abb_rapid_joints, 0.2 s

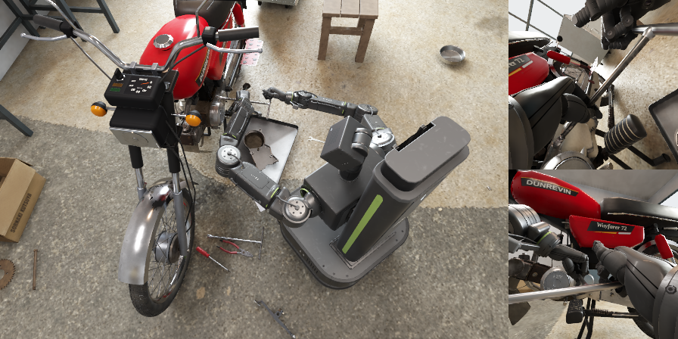R joints 51 36 -57 83 -2 13 99, 645 -51 360, 30 89 -34, 69 5 72, 0, tips 46 84 66, 20 39 47, -1 30 64, -14 32 41, -25 37 44. L joints 98 21 -107 73 60 -30 29, 704 17 342, 42 1 -91, -68 67 -31, 0, tips 9 -44 100, 17 -28 98, 5 -39 51, -9 -36 47, -19 -35 43. Torso joints 37. Base. Camera -214 489 1551, 42 -22 -88, -57 -82 -7
T_ROB_R: MoveAbsJ [51.2,36.3,-56.9,83.1,-1.8,13.3,99.1], vmax, fine, tool0;
T_ROB_R: g_MoveTo 0.0;
T_ROB_R: Set_thumb [45.6,83.6,65.6];
T_ROB_R: Set_index [19.7,39.1,47.2];
T_ROB_R: Set_middle [-1.0,29.9,64.1];
T_ROB_R: Set_ring [-13.7,32.2,41.2];
T_ROB_R: Set_little [-25.0,37.0,44.0];
T_ROB_L: MoveAbsJ [97.8,20.7,-106.7,73.4,60.0,-29.8,29.4], vmax, fine, tool0;
T_ROB_L: g_MoveTo 0.0;
T_ROB_L: Set_thumb [9.1,-44.4,100.2];
T_ROB_L: Set_index [16.9,-27.7,97.8];
T_ROB_L: Set_middle [5.1,-39.0,51.4];
T_ROB_L: Set_ring [-8.9,-35.8,47.3];
T_ROB_L: Set_little [-18.6,-34.7,42.8];
Set_torso [36.6];
Set_base [0.0,0.0,0.0];

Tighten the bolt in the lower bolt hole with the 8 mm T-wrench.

T_ROB_R: MoveAbsJ [48.0,34.9,-55.1,82.8,6.8,13.5,107.8], vmax, fine, tool0;
T_ROB_R: Set_thumb [45.9,83.3,65.1];
T_ROB_R: Set_index [19.9,40.8,46.2];
T_ROB_R: Set_middle [4.0,42.0,48.3];
T_ROB_R: Set_ring [-10.7,37.9,38.4];
T_ROB_R: Set_little [-24.8,38.7,42.6];
T_ROB_L: MoveAbsJ [99.3,21.4,-106.4,73.9,63.2,-30.0,27.3], vmax, fine, tool0;
T_ROB_L: Set_thumb [20.2,-80.0,69.8];
T_ROB_L: Set_index [23.8,-0.9,69.1];
T_ROB_L: Set_middle [5.1,-37.9,53.0];
T_ROB_L: Set_ring [-8.9,-36.0,47.2];
T_ROB_L: Set_little [-18.3,-34.8,42.7];
